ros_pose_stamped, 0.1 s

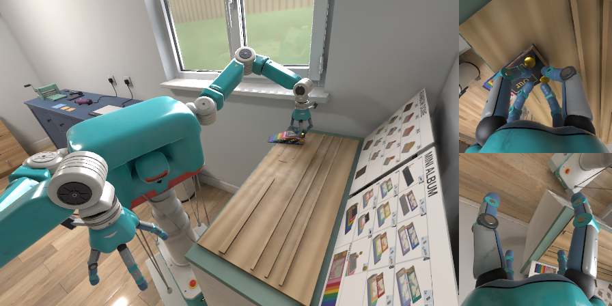R 456 -163 208, -1 -1 -100, 0 100 -1, 126, tips 0 -73 123, 72 0 123, 0 72 123, -72 0 123. L 245 663 74, -1 0 -100, 77 64 -1, 21, tips 0 21 123, 17 0 123, 0 -13 121, -21 0 123. Base. Camera 814 -109 611, -70 44 -56, 60 79 -13
right_pose: {position: {x: 0.4559, y: -0.1626, z: 0.2085}, orientation: {x: 0.000, y: -1.000, z: 0.005, w: 0.003}}
right_gripper: {position: 0.1261}
right_thumb: {thumb_x: 0.0000, thumb_y: -0.0726, thumb_z: 0.1232}
right_index: {index_x: 0.0724, index_y: 0.0000, index_z: 0.1233}
right_middle: {middle_x: 0.0000, middle_y: 0.0724, middle_z: 0.1233}
right_ring: {ring_x: -0.0724, ring_y: 0.0000, ring_z: 0.1233}
left_pose: {position: {x: 0.2447, y: 0.6626, z: 0.0742}, orientation: {x: -0.426, y: -0.905, z: 0.002, w: 0.007}}
left_gripper: {position: 0.0211}
left_thumb: {thumb_x: 0.0000, thumb_y: 0.0213, thumb_z: 0.1231}
left_index: {index_x: 0.0174, index_y: 0.0000, index_z: 0.1225}
left_middle: {middle_x: 0.0000, middle_y: -0.0132, middle_z: 0.1207}
left_ring: {ring_x: -0.0214, ring_y: 0.0000, ring_z: 0.1232}
base: {forward: 0.0000, left: 0.0000, turn_left: 0.000}

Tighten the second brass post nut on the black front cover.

right_pose: {position: {x: 0.4561, y: -0.1626, z: 0.2082}, orientation: {x: 0.000, y: -1.000, z: 0.005, w: 0.003}}
left_pose: {position: {x: 0.2444, y: 0.6631, z: 0.0856}, orientation: {x: -0.425, y: -0.905, z: 0.002, w: 0.007}}
left_gripper: {position: 0.0252}
left_thumb: {thumb_x: 0.0000, thumb_y: 0.0196, thumb_z: 0.1230}
left_index: {index_x: 0.0188, index_y: 0.0000, index_z: 0.1226}
left_middle: {middle_x: 0.0000, middle_y: -0.0185, middle_z: 0.1227}
left_ring: {ring_x: -0.0208, ring_y: 0.0000, ring_z: 0.1233}
base: {forward: -0.0001, left: 0.0002, turn_left: 0.000}
